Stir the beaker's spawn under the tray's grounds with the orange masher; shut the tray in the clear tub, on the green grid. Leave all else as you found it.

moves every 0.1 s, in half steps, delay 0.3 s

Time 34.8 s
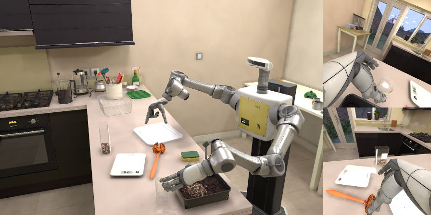C521 R487654600498587451402509520071t509490633i517608636m507547580r490543572e524616709 L506668482438555555566500575086t510500634i525398636m507398636r488398631e625676517

R502512475509498502500t501508501i499497500 L539484499512494499500t501494500i500504499m500505499r500506500
R504526454517496502500t502510501i500494500 L569472496522488499500t501491500i500508499m500509499r500509500
R506540437525496502500t502510500i500491500 L589466495529484499500t502490500i500510500m500510500r500510500
R504552423529494501500t502509500i500491499 L603460492533482500500t502489500i500510500m500511500r500510500
R503560419531494501500t502509497i500490496e496510369 L603460494535484500500t502489500i500510500m500511500r500510500
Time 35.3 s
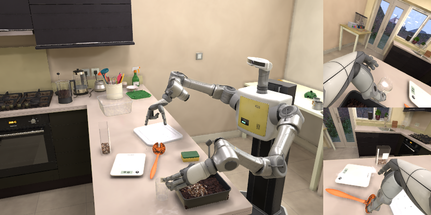C521 R486656596498589455402508519063t510496634i516605636m507547580r490543572e523616705 L511666482436553556564496577079t511497634i525401635m507402635r488402631e627678516

R501564418533494500500t502509493i500490492 L604458496534484498500t502489500i500510500m500511500r500511500
R502564419533494502500t503510490i500491490 L602458498534484498500t501492500i500505500m500505500r500505500
R503562425531496503500t502510491i500491492 L604458498534484498500t500498500i500505500m500504500r500504500
R502556432527496502500t502510495i500491496 L598460497533484498500t500498500i500504500e552506484
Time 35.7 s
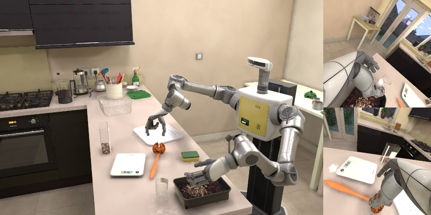C521 R487667582500597474401504516043t512509633i516591633m507547580r490543572e521618684 L530658481429540558554477581052t513483634i525414635m507416635r488415631e639686512

R500544449519496502500t501507498i500496499 L580466500524488498500t500498500i499503500
R500528467513498501500i501497499 L554474502518492500500t500501500i500501500
R499514488t499496503i501496499r500500499 L528484504t500499500i500501500
R500502498500500502500t499506501i502487496m500500497r500500497 L509492504504500499500t500493499i500505500m500502500
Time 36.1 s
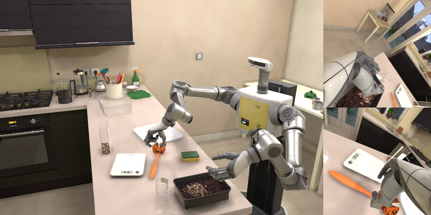C521 R487680567500600496401501513025t515522623i517579624m507547580r490543572e524622659 L550650479422528556543458580040t514478634i525421635m507422635r488421632e651690509

Rt500497499i500499501m500501500r499500500 Lt500499500i500501500m499500500
Rt500500498m500500501r500500501 Li500499500m500499500
R501498504500500500500t500500499i499506502
hold
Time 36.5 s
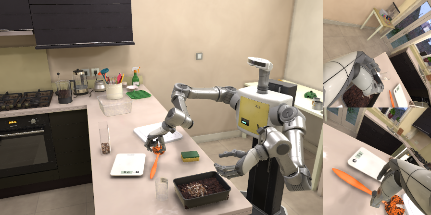C521 R487683564500600500401500513018t515524624i518570621m507547579r490544570e526625651 L555647479420524556541453579034t515474634i525424635m507423635r488421632e655690508

L499498504
L497498507
hold
hold
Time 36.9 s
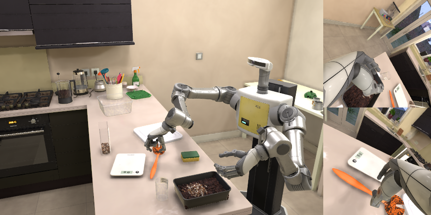C521 R487683564500600500401500513021t515524623i517576624m507547580r490544571e526625651 L555647479421524556541453579038t514476634i525422635m507422635r488421632e655690508

hold
R501518504
R499540504
R497570505e497542495
R497586505500498500500e498546490
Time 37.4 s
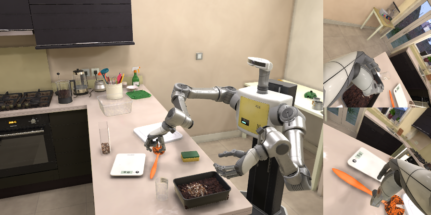C521 R487683564500600500401500513021t515525623i517576624m507547580r490544571e526625651 L555647480421524556541453579038t514476634i525422635m507422635r488421632e654690508

R499572504
R501542504
R501516504
R503508503
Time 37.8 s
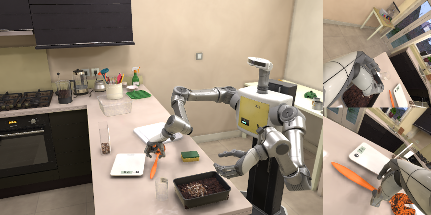C521 R486695564500600500401500512021t515525623i517576624m507547580r490544571e525631650 L555647480421524556541453579038t514476634i525422635m507422635r488421632e654690508

R501504504
hold
R501500504
hold
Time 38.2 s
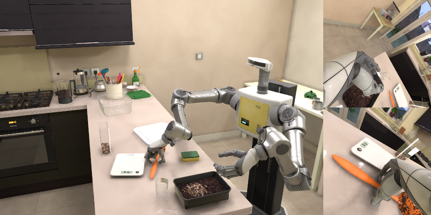C521 R486702564499600500401499512020t515525623i517576624m507547580r490544571e525635650 L555647480421524556541453579038t514476634i525422635m507422635r488421632e654690508

Rt500503500i500498500
Rt501506500i500495500
R501502504
R500504502t501506500i501495500
R500506502t501505500i501495500
Rt501505500
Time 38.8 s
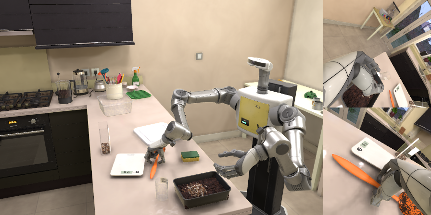C521 R486702565499600500401499512017t516527623i517574623m507547580r490544571e525635650 L555647480421524556541453578038t514476634i525422635m507422635r488421632e654690508

Rt500502500i500499500
R502504501500500498500t501506498i501494498m500500498r500500498
Rt501511496i502489496m500500496r500500497
Rt501512496i502488495r500500497
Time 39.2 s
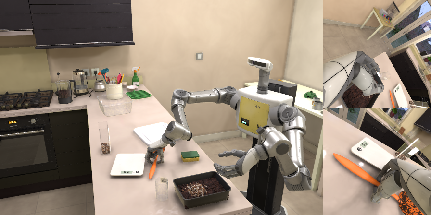C521 R486702565499600500401499512010t517532623i518571623m507547580r490544571e525635650 L555647480421524556541453579038t514476634i525422635m507422635r488421632e654690508

Rt501512496m500500497r500500497
Rt501512497m500500497r500500497
Rt501512497m500500497r500500497
Rt501511497i502489497m500500497r500500497
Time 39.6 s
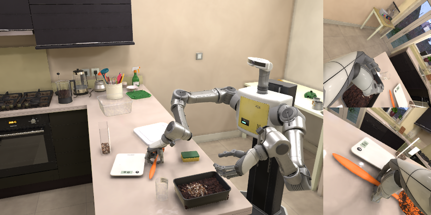C521 R486702564500600500401500512008t517533622i518570622m507547577r490544568e525635650 L555647480421524556541453578038t514476634i525422635m507422635r488421632e654690508

Rt501511497m500500497r500501497
R503500503t501511497m500500497r500501497
R503496503t501511496m500500497r500501497
R503490503t501511497m500501497
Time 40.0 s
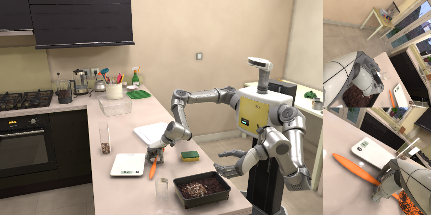C521 R486702564500600500401500512008t517534622i519570622m507547573r490544564e525635650 L555647480421524556541453579038t514476634i525422635m507422635r488421632e654690508

R503472503t501511497i501488496r499501499
R503452503t501511496i501488495m500501498r499502499
R505430505500502500500t501512496m500501499 L502496508
R509416504498502500500t501512496e506454501 L500496516504498499500
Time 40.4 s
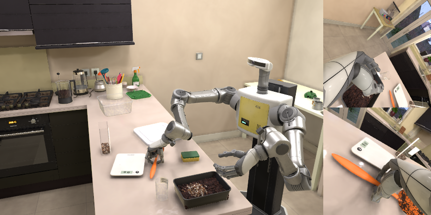C521 R486701565500600500401500512008t517534622i519570623m507548569r489545561e525635650 L555647480421524556541453578038t514476634i525422635m507422635r488421632e654690508

R528416504492504502500t501512496 L496498542512494499500
R549430507488506503500t501512496 L490500570518490500500
R566446509484510504500t501512496 L483502594527486500500
R572450510482512504500t501512496 L482502607531484499500
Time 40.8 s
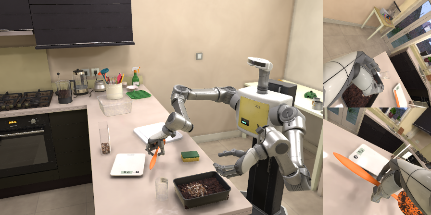C521 R488687565500600499401500513009t517534622i518569623m507549567r489547560e525628652 L555647481420524555540452578038t514476634i525422635m507422635r488421632e654690508

R578456508480512503500t501512496 L481502611533482498500
R579456506480510503500t501512496 L483502611533482498500
R579456506481510505500t501512496e503480505 L481502611533484498500
R578456506481512505500t501512496e506476501 L481502611533484498500
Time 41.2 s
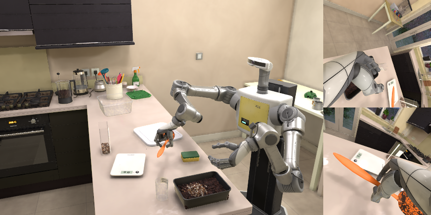C521 R501676565496599487402498520009t517534622i518569623m507549567r489547560e525621657 L551648500414514550531437571039t514476634i525422635m507422635r488421632e650697514

R579456506480512503500t501512496e507478496 L482502613533484498500
R579458506482510502500t501512496e508480492 L481502611531484499500
R576458507482510504500t501512496 L482502607531484499500
R571462506484510504500t501512496 L482500599528486497500
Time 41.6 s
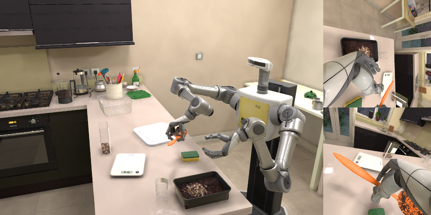C521 R516667566491596473404498528009t517534622i518569623m507549567r489547560e525616659 L548648521409504540522422558039t514476634i525422635m507422635r488421632e640704524

R554470504488508501500t501511496e511480487 L487500575522490499500
R535480502492504500500t501511496e511476493 L493500547514494499500
R516490500496502501500t500512497 L497500523
R508496500t500512497
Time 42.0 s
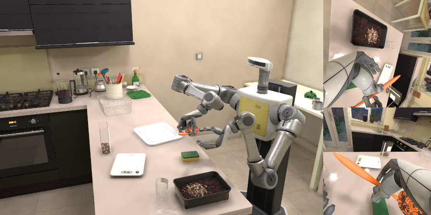C521 R531659566486592463406499534009t517534622i518569623m507549567r489547560e527612658 L544648542405497530516411543039t514476634i525422635m507422635r488421632e628707537

Rt500512497
Rt501512496
Rt501512496
Rt501512496
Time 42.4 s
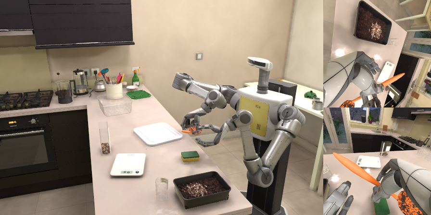C521 R534657566485591460407500536009t517533622i518569623m507549567r489547560e529609657 L543648546404497528515409539039t514476634i525422635m507422635r488421632e624708542

Rt500512496 L487498507498500500500
Rt500512496 L458498514496502501500
Rt500512496 L439496521494502501500t500497500i500503500m500503500r500504500
Rt500512496 L439496521t501496500i500505500m500505500r500505500
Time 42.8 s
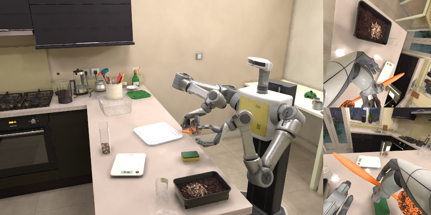C521 R534657566485591461407500536009t517534622i518569623m507549567r489547560e529609657 L543648546404497528515409540039t514476634i525422635m507422635r488421632e624708541

Rt500512496 L453496517
Rt500512496 L470498511t500496500m500501500
Rt500512496 L485498506t500501500m500501500
Rt500512496 L497498503t500499500i500501500
